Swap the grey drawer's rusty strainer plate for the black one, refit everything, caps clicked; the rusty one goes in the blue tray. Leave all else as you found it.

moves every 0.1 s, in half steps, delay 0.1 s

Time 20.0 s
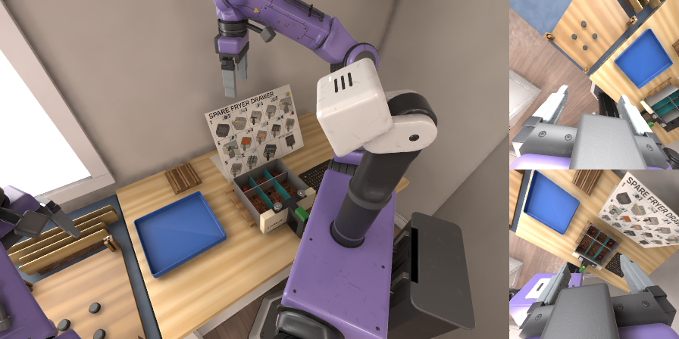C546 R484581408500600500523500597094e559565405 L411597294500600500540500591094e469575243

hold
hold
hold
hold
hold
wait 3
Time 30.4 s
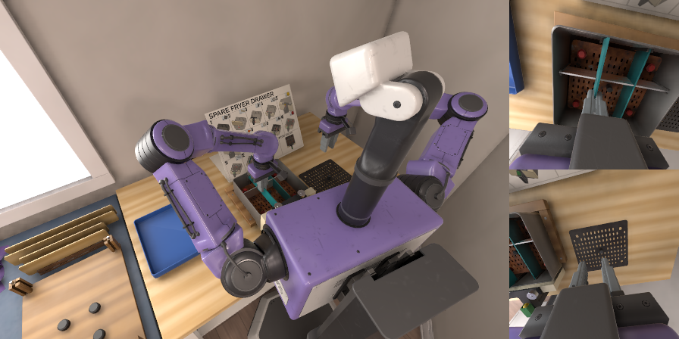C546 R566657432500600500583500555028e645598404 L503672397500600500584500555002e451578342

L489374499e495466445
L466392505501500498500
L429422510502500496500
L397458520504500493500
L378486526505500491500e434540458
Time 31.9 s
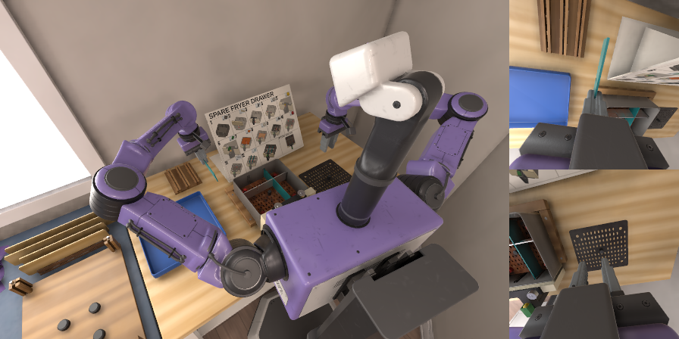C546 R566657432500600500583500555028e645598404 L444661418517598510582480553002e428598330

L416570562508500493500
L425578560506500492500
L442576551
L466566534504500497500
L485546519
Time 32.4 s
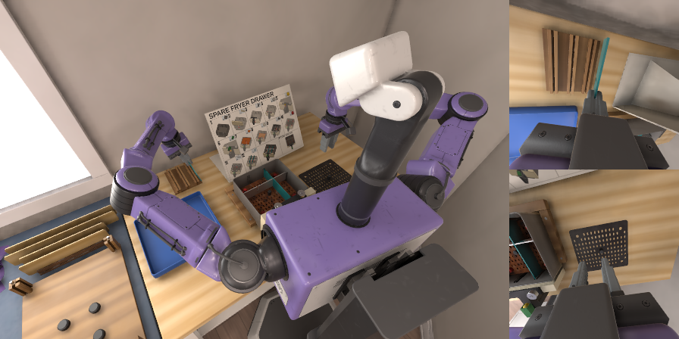C546 R566657432500600500583500555028e645598404 L428675429523596514581473552002e429608340

hold
hold
hold
hold
L500500500
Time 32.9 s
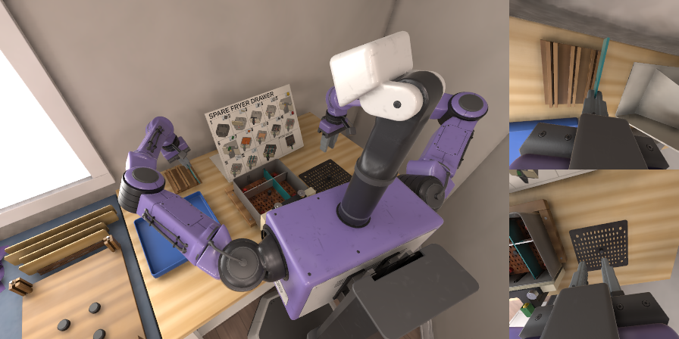C546 R566657432500600500583500555028e645598404 L426681432523596515581472552002e430611343

hold
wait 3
L499514502
L495526504
L496532503
L496526503
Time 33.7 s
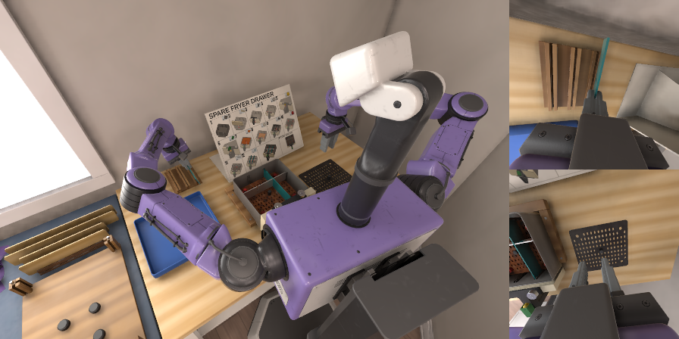C546 R566657432500600500583500555028e645598404 L426685432523596515581472552002e430613344

L496516498
L495508497501500503500
L499506497493500514500
L504506502484500526500e522488527
L509506505477500535500
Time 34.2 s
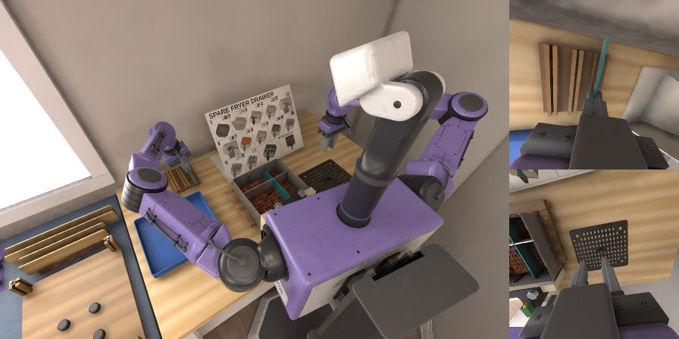C546 R566657432500600500583500555028e645598404 L425687432517598511583480553002e432613346

L508506506477500535500
L506504505484500526500
L504504502
L500504500498500504500
hold
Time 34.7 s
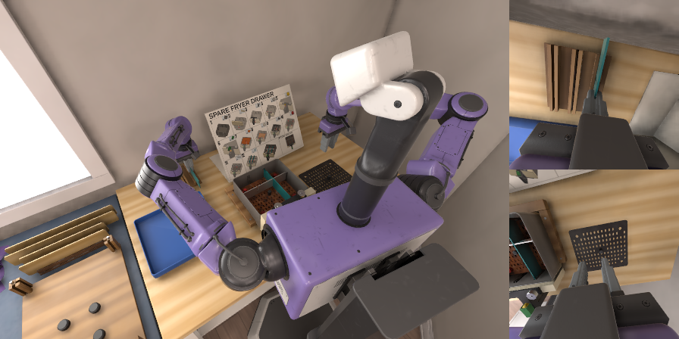C546 R566657432500600500583500555028e645598404 L427689433500600500584500554002e437611352

hold
hold
L502500501500500500526
hold
hold
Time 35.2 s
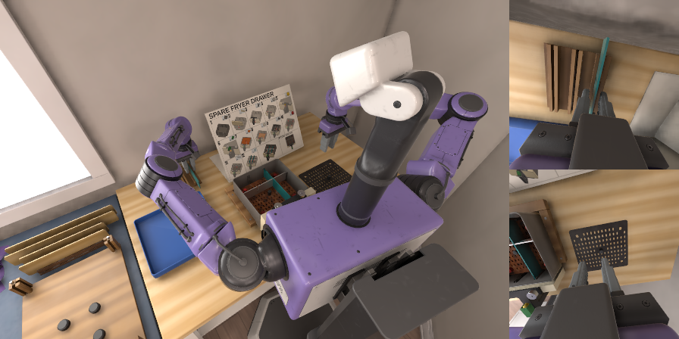C546 R566657432500600500583500555028e645598404 L427689433500600500584500554028e438611353

hold
L501496498
L501478498
L502454496
L513430484
L530416468e486446459
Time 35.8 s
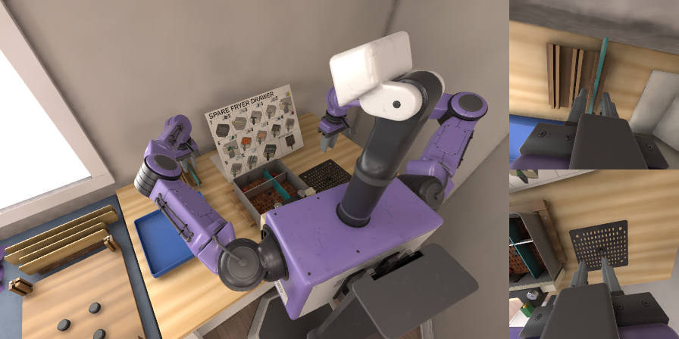C546 R566657432500600500583500555028e645598404 L427684433500600500584500554028e437607351

L557422448e481438442
L580436434e481438433
L598452430e489442440
L610462433498498499500e497448449
L618470440e505454464
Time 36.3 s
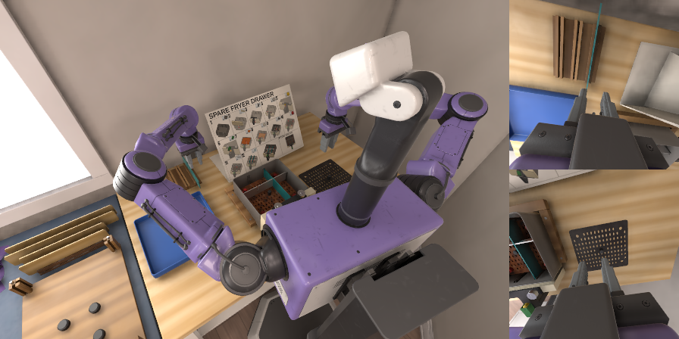C546 R566657432500600500583500555028e645598404 L439670422500600501584500554028e434596340

L621474446
L624478452
L628482459
L630486467e536464512
L632490472e542468522
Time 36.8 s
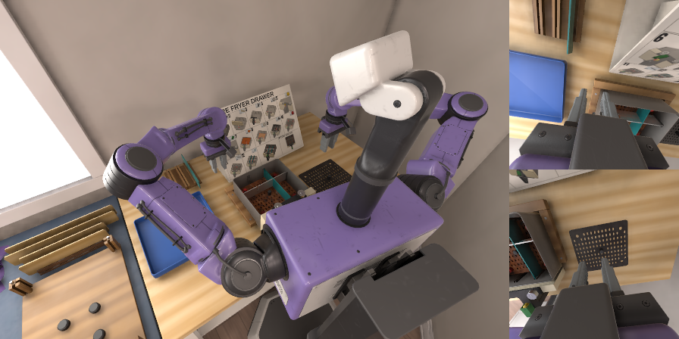C546 R566657432500600500583500555028e645598405 L468664410499600501584500555028e439584335

L633496479e549472532
L633500484e558474540
L634508489e565478548
L632516495e571486553
L628530502e575496560
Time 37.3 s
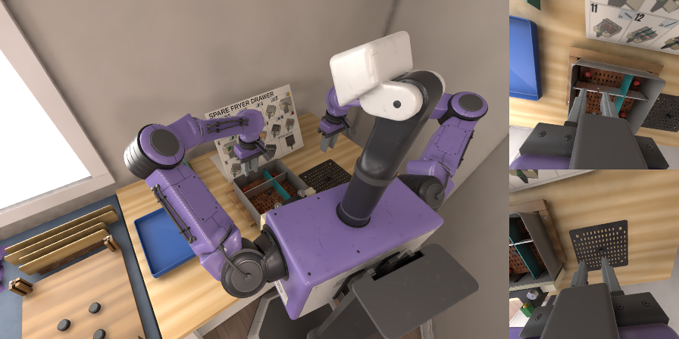C546 R566657432500600500583500555028e645598404 L497664406499600500584500555028e452578344

L619546506e575508564
L589574506e560522561
L554596506e543534556
L523592503e522536543
L505570503
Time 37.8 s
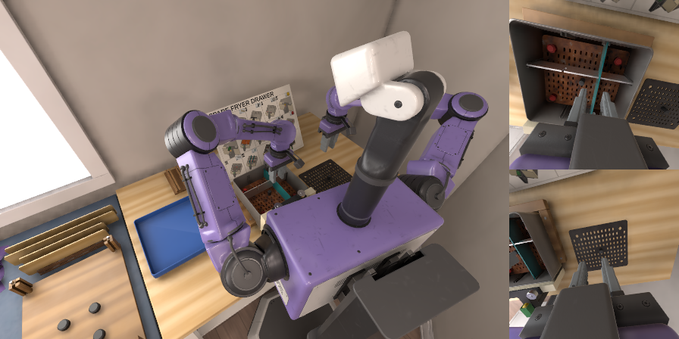C546 R566657432500600500583500555028e645598404 L518678407499600500584501555028e465583357

L500540500
hold
hold
hold
hold
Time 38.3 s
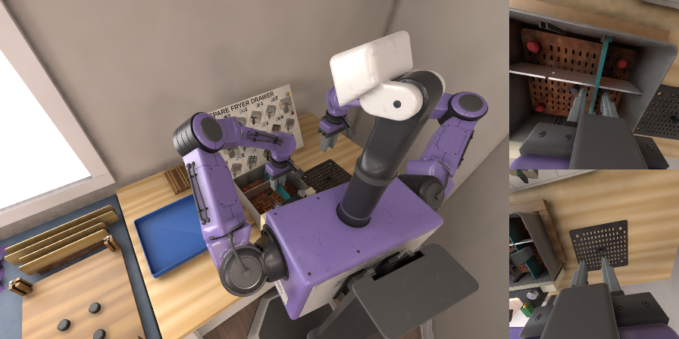C546 R566657432500600500583500555028e645598404 L518685407500600500584500555028e466585359

L499500502500500500472
hold
hold
hold
L500498500
L500486500
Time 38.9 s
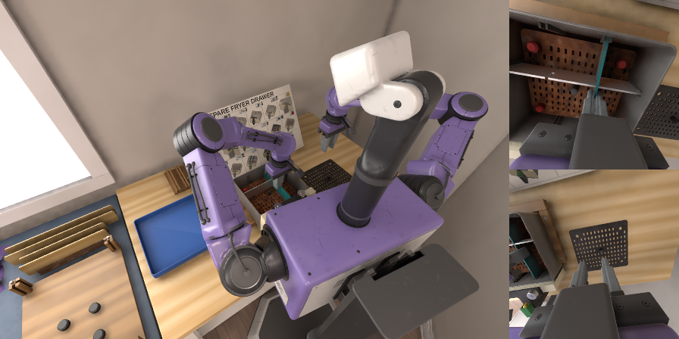C546 R566657432500600500583500555028e645598404 L518685407500600500584500555002e466585359

L500468500
L500440500
L501416498e489470469
L501392498e486464461
L499376497e489462456
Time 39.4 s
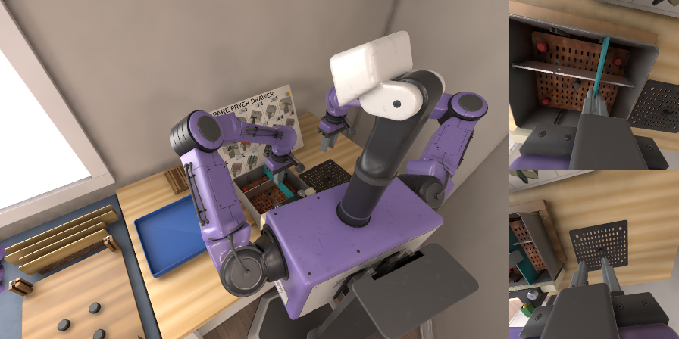C546 R566657432500600500583500555028e645598404 L518676407500600500584500555002e465581355

L495370497e492460451
L484376492e487464448
L448410482501500498500e458476442
L410450473502500496500e428494435
L380490475504500493500e408514434
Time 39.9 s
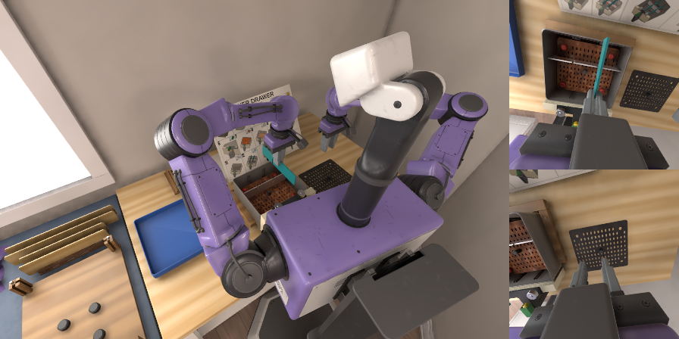C546 R566657432500600500583500555028e645598404 L513649405501600501584499555002e457573341

L370510486505500491500e405530436
L369524496505500491500e410542444
L371530505504500493500e420550451
L374534513504500493500e428554456
L373536519506500492500e436558462
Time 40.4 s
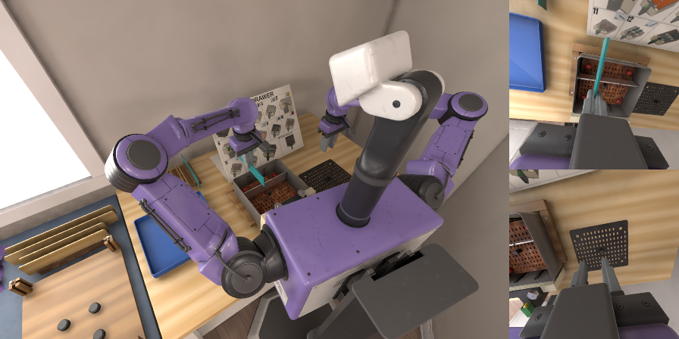C546 R566657432500600500583500555028e645598404 L485652403507600505584491554002e438582329

L372536525506500492500
L372538528506500492500
L375538531506500492500
L378538535506500492500e470552493
L379538540506500492500e475552505
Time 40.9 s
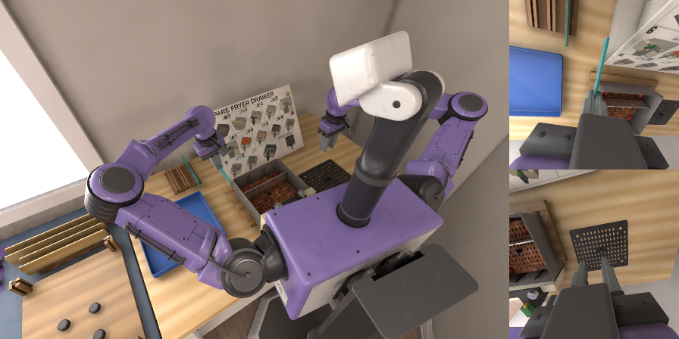C546 R566657432500600500583500555028e645598404 L457660409515599509583483553002e428594324

L380540543506500492500e481550515
L383542547506500492500e489546526
L385544548506500492500e495546536
L388546550505500494500
L395546549506500497500
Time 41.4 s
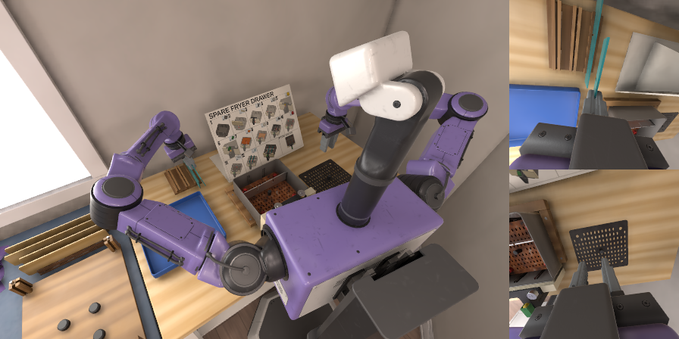C546 R566657432500600500583500555028e645598404 L431669419522597513581475552002e425605330

L420542541505498498500
L446534530
L473520517
hold
L501500503500500500500
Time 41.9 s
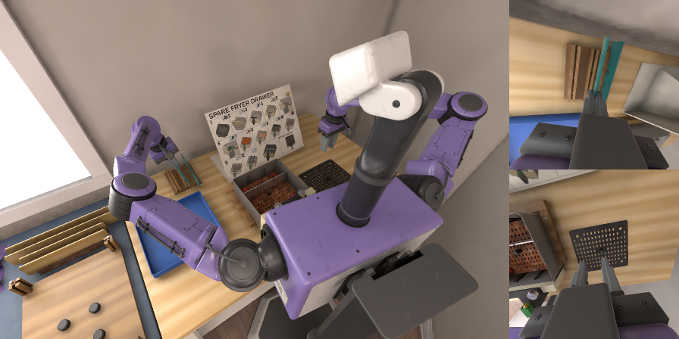C546 R566657432500600500583500555028e645598404 L417677426523596515581472552002e427611338

hold
hold
L500500500
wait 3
L500516500
L500532500500502500500
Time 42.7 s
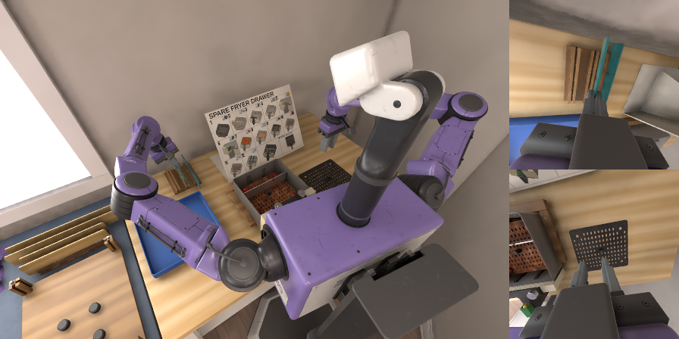C546 R566657432500600500583500555028e645598404 L417677426523596515581472552002e427611338

L500542500
L501538503
L502532501
L500526500
L497516496
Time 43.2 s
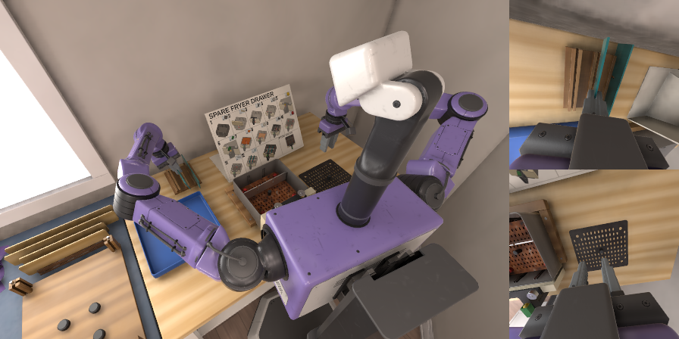C546 R566657432500600500583500555028e645598404 L417684427523596515581472552002e427614340

L496510498499500502500
L498506499491500513500
L504504502484500526500e517488524
L507504504477500535500
L509506505477500535500
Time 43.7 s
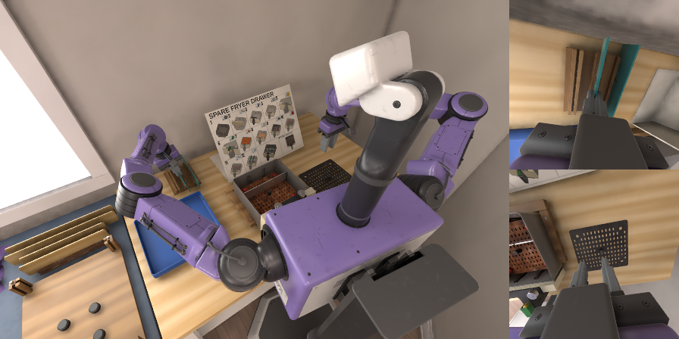C546 R566657432500600500583500555028e645598404 L417687426517598511583480553002e429613342

L506506505484500526500
L504506502
hold
hold
L500500500
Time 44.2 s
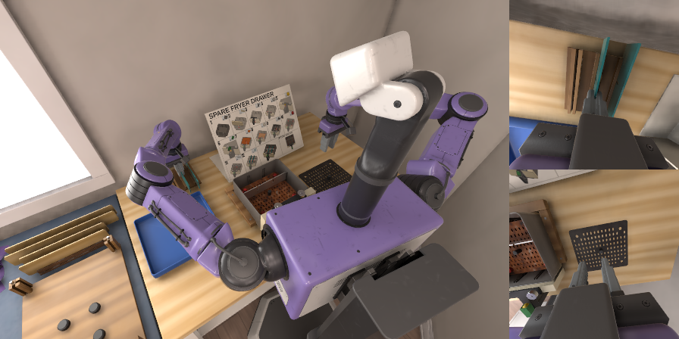C546 R566657432500600500583500555028e645598404 L418689427500600500584500554002e433611347

hold
hold
hold
hold
L500500500500500500526
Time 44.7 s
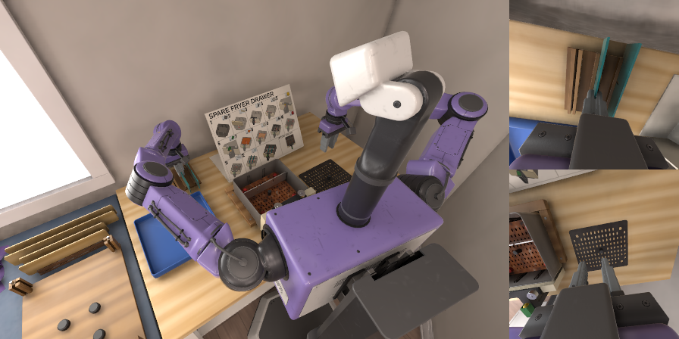C546 R566657432500600500583500555028e645598404 L418689427500600500584500554002e433611347

hold
hold
hold
L500496500
L500476500
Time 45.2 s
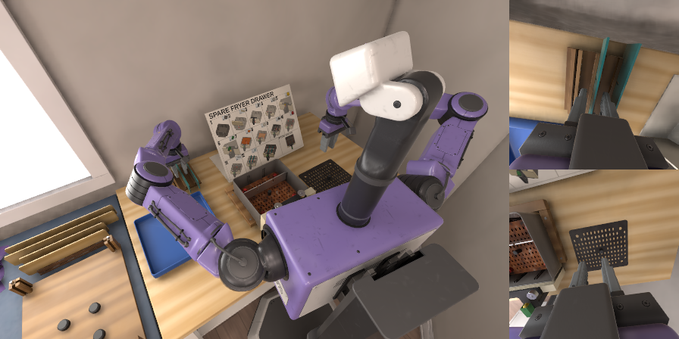C546 R566657432500600500583500555028e645598404 L418689427500600500584500554028e433611348

L504452497
L523424494500506500500
L547408488500512500500
L572414484500526500500e498450470
L584432481500538500500e497460471
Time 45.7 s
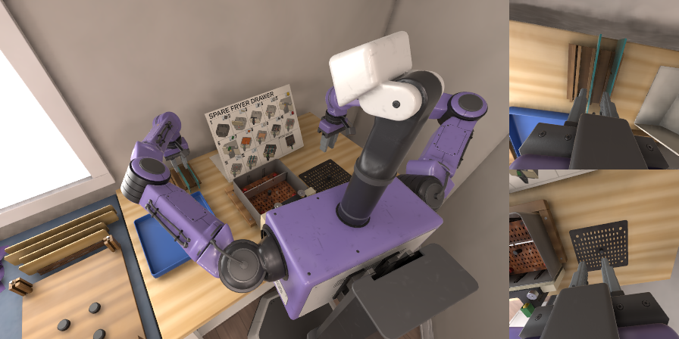C546 R566657432500600500583500555028e645598404 L423675426500600501587500550028e433602343

L592452480498544499500e498470474
L589462481498548499500
R500500500 L591468482498548499500
L592470480500548500500
L593472479500548500500
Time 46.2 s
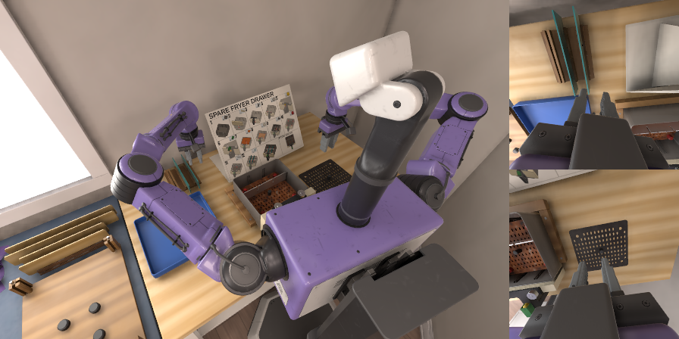C546 R566657432500600500583500555028e645598404 L442665422500600501598500518028e433596339

L593474479500548500500e506486497
L592480480498548499500e508490502
L591482482498548499500e508492506
L592486480498548499500e511490510
L593488479500548500500e512490511
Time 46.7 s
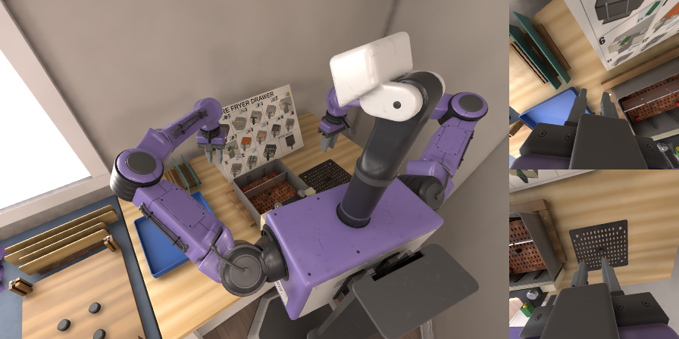C546 R566657432500600500583500555028e645598404 L463660417500600500598500481028e435593339

L594492480500548500500e517492516
L594494480500546500500e519494519
L593500481498546499500e519498524
L593506481498548499500
L592514480498548499500
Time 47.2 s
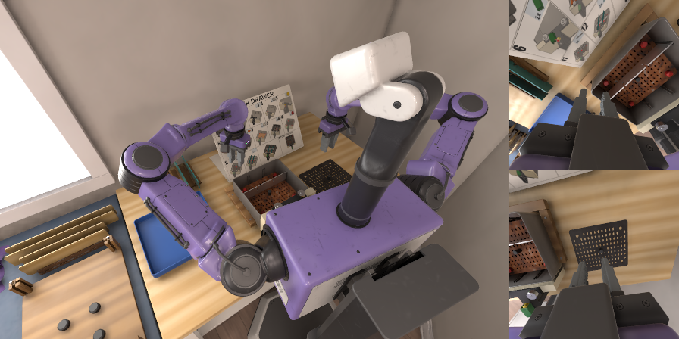C546 R566657432500600500583500555028e645598404 L483659413499600500585501447028e439592344

L592524480501548498500
L587542480501546498500
L582562482501544498500e520532544
L561588487500534500500e514546546
L540606492500524500500e509556543
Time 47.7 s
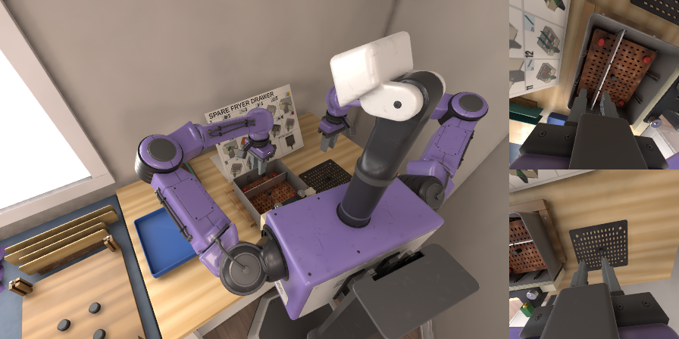C546 R566657432500600500583500555028e645598404 L503667409500600500561500421028e445596352

L518600496
L506576497
L501542498
hold
L500504500
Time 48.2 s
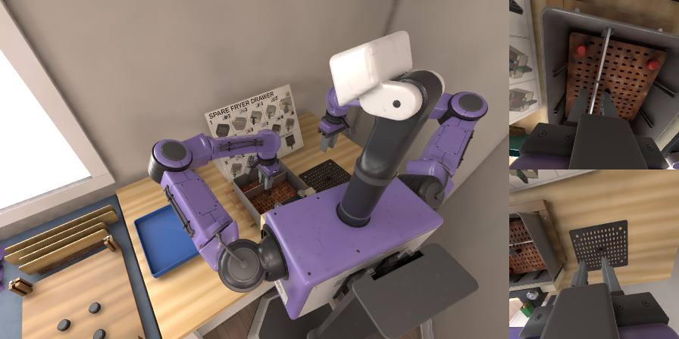C546 R566657432500600500583500555028e645598404 L506684408500600500555500416028e445603357

hold
hold
L500500500500500500472
hold
hold
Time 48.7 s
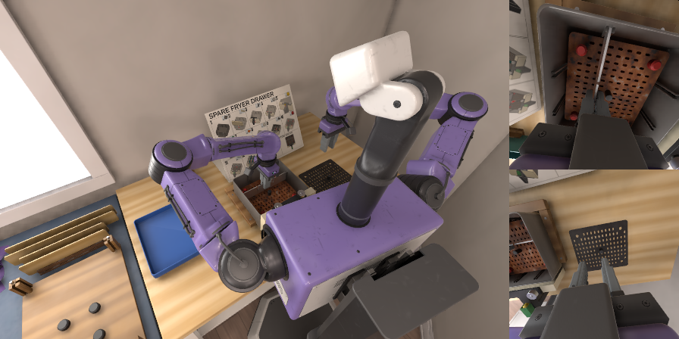C546 R566657432500600500583500555028e645598404 L506685408500600500555500417002e445603357

hold
R492492498 L500492500
R477480497 L500480500
R447474493 L500456500
R413478488 L498430499e498472483
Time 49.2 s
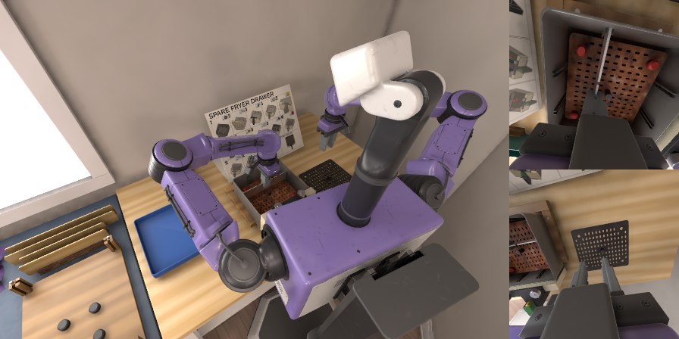C546 R562654431500600500583500555028e642595405 L507682408500600500555500417002e446601356

R385492482 L498406499e499460477
R372508482 L498386499e501454473
R368520480 L478394486501496498500
R370530481 L446422465499488497500
R374542481e377500523 L418456450500476496500
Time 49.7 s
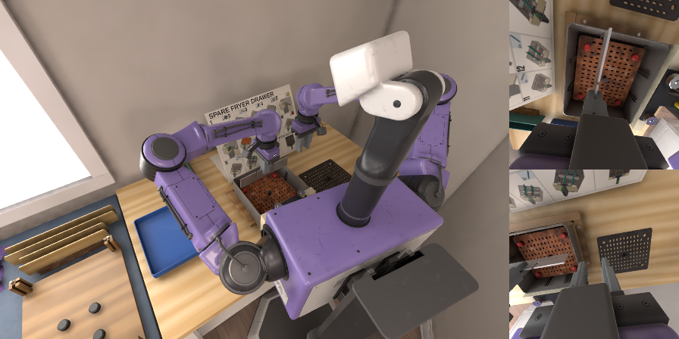C546 R536656428501600500584499555028e616587412 L503661406500600501557501418002e443592348

R377556481e381516521 L405482448501466494500
R401576486e401530520 L405496457501458494500
R440600493e432542521 L409504466501456494500
R476604499e464546522 L413506472501456494500
R497588501e484540518 L413506477501456494500
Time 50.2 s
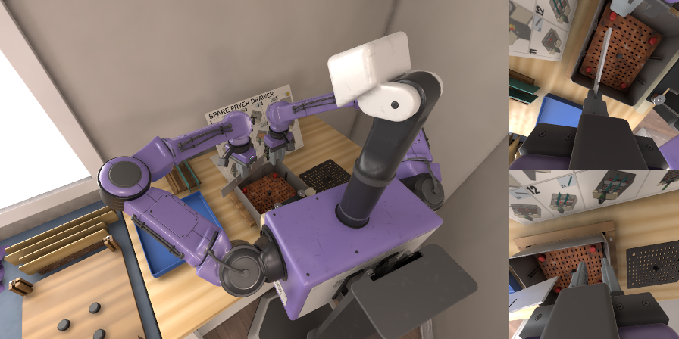C546 R517673425501600500583499555028e596593417 L483659397505600503579498438002e429594329

R503558499e493526512 L411508480501454494500
L408510486499454493500
L407512492500456491500
R500502500 L406512498500456491500
L407512505500456491500
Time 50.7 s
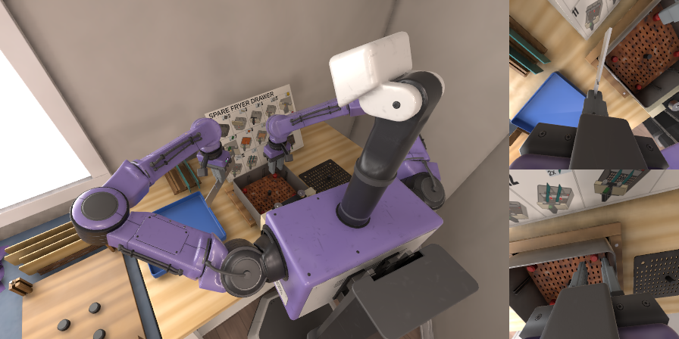C546 R517681425500600500583500555028e596597418 L464660394510599506593493465002e423599317

L407514510497456492500e485530469
L406514516497456492500
L406516520498456490500
L407518526498456490500
L411518532498456490500
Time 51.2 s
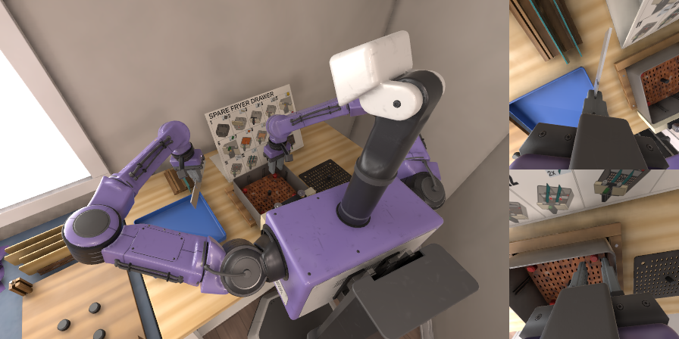C546 R517681425500600500583500555028e596596418 L444664397515598509599485498002e420605310

L412518538498456490500
L413520545497456489500
L415522550497456489500
L418524556497458489500e508510554
L420526562497460489500e512516567
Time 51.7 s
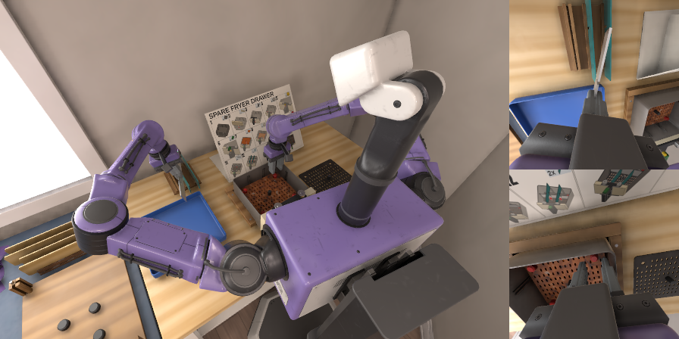C546 R517681425500600500583500555028e596596418 L422669408521597512591476535002e421606318

L420532571498464490500e517524584
L431534567499472493500
L451534555500484496500
L472526535
L489514517
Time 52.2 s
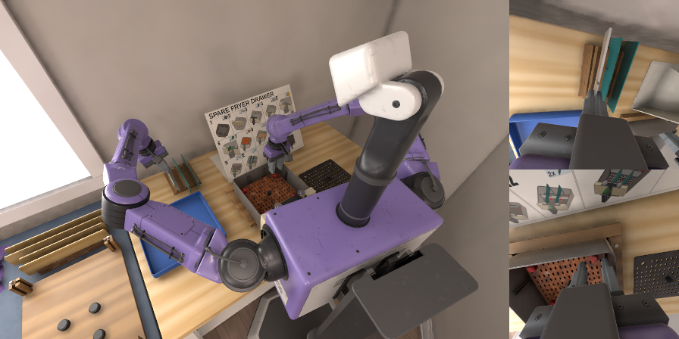C546 R517681425500600500583500555028e596597418 L408676420524596514581472552002e425612335

hold
hold
hold
L502500501
hold
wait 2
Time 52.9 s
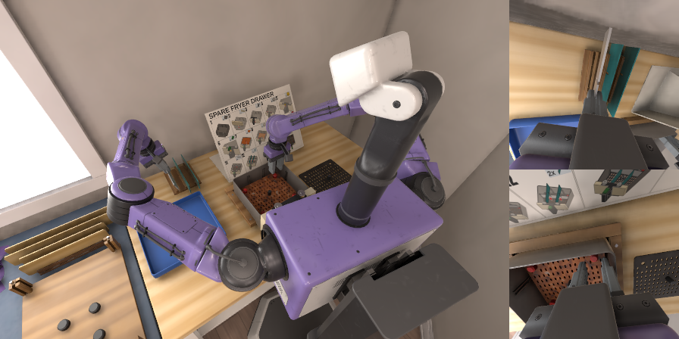C546 R517681425500600500583500555028e596597418 L408677421524596515581472551002e425612336

hold
R502520501 L500514500500498500500
R502542501 L500530500
R503554499 L500542500
R500550500e491524509 L499542502
R501534498e494520508 L500534500
L498524499
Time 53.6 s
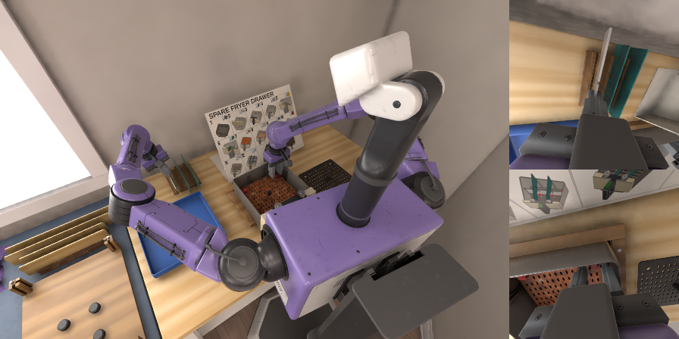C546 R517689425500600500583500555028e594601420 L408684421524596515581472552002e425615337

L497514496
L496508495498500504500
L499506497491500513500
L504506502483500527500
L508506506477500535500
